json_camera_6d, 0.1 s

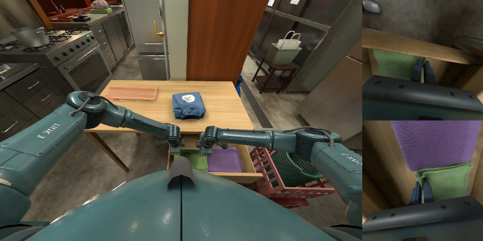R 116 170 687, -6 52 85, -2 85 -53, 7. L -21 164 688, 7 52 85, -1 -86 52, 8. Base. Head 0 49. Camera 1346, 0 -66 -75
{"right": {"position": [0.116, 0.170, 0.687], "rotation": [0.998, 0.048, 0.046, -0.017, 0.851, -0.525], "gripper": 0.007}, "left": {"position": [-0.021, 0.164, 0.688], "rotation": [-0.998, 0.047, 0.052, -0.013, -0.855, 0.518], "gripper": 0.008}, "base": [0.000, 0.000, 0.000], "head": [0.001, 0.851]}

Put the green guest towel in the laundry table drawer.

{"right": {"position": [0.116, 0.171, 0.691], "rotation": [0.998, 0.046, 0.048, -0.017, 0.873, -0.488], "gripper": 0.005}, "left": {"position": [-0.021, 0.166, 0.693], "rotation": [-0.998, 0.044, 0.054, -0.013, -0.877, 0.480], "gripper": 0.006}, "base": [0.000, 0.000, 0.000], "head": [0.002, 0.851]}
